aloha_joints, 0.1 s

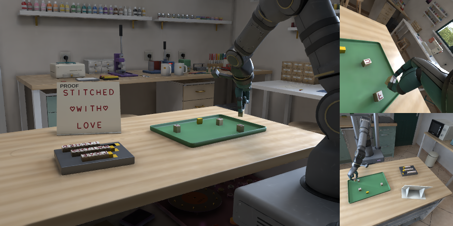R joints -19 21 -35 106 -28 35 71, 502 -159 74, 0 1 -100, 47 -88 -1, 7, tips 13 24 104, 13 52 105, 5 37 60. Torso joints 447. Base. Camera -278 638 307, 82 -53 -22, -54 -84 1
[-0.335, 0.361, -0.603, 1.856, -0.495, 0.617, 1.238, 0.09, 0.013, 0.024, 0.104, 0.013, 0.052, 0.105, 0.005, 0.037, 0.060, 0.447, 0.000, 0.000, 0.000]

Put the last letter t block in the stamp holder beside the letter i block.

[-0.468, 0.277, -0.575, 1.909, -0.568, 0.652, 1.285, 0.00, 0.014, 0.037, 0.100, 0.015, 0.041, 0.101, 0.005, 0.037, 0.057, 0.447, 0.000, 0.000, 0.000]
